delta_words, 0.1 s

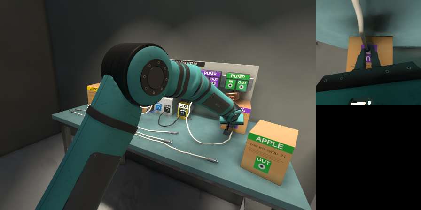R 453 365 824, 50 60 62, -85 23 47, 13. Base. Camera 1198, 2 31 95, 100 -6 0

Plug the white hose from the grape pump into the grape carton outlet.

R right 7 down 1 away 14 tipaway 1 tipright 2 close 13 B500500500
